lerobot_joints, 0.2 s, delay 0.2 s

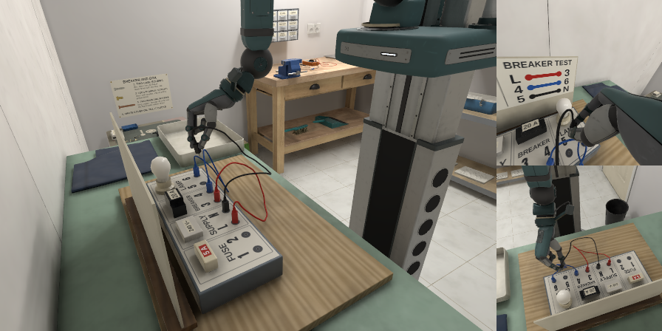R joints 12 49 129 -45 47, 549 -64 179, 38 37 -85, 68 -73 -1, 0, tips 15 36 124, 16 57 126, 7 45 62. Torso joints 824. Camera 697 591 461, -34 -81 -47, -91 41 -5
{"j1.pos": 11.5, "j2.pos": 48.8, "j3.pos": 129.1, "j4.pos": -44.6, "j5.pos": 46.6, "grip.pos": 0, "thumb_x.pos": 14.8, "thumb_y.pos": 36.3, "thumb_z.pos": 124.2, "index_x.pos": 16.1, "index_y.pos": 57.5, "index_z.pos": 126.2, "middle_x.pos": 6.8, "middle_y.pos": 45.0, "middle_z.pos": 62.2, "t1.pos": 823.6}

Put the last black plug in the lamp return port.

{"j1.pos": 11.6, "j2.pos": 64.7, "j3.pos": 124.7, "j4.pos": -64.8, "j5.pos": 51.0, "grip.pos": 0, "thumb_x.pos": 17.1, "thumb_y.pos": 52.9, "thumb_z.pos": 118.4, "index_x.pos": 19.1, "index_y.pos": 39.5, "index_z.pos": 119.2, "middle_x.pos": 6.8, "middle_y.pos": 45.0, "middle_z.pos": 63.0, "t1.pos": 823.7}
